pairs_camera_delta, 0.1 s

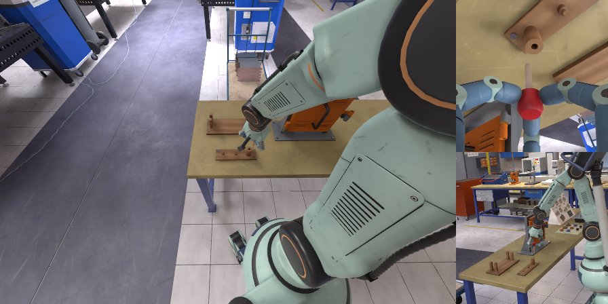R 112 -56 649, 11 24 96, -37 -89 26, 20, tips 0 -20 132, 14 8 133, -15 8 132. Base. Camera 658, 0 -55 -84

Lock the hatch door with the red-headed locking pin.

position x=+48 y=-17 z=-13 rotation rx=+0.0 ry=-1.7 rz=-3.1 grip=-15 thumb thumb_x=+0 thumb_y=+5 thumb_z=-3 index index_x=-7 index_y=-4 index_z=-4 middle middle_x=+5 middle_y=-2 middle_z=-2
